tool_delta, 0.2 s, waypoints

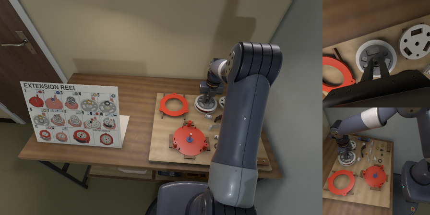R 252 646 566, 0 100 0, 100 0 -7, 19. Base. Camera 1511, 0 78 62, 100 0 0

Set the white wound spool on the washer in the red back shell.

R500500489500500500481 B500500500
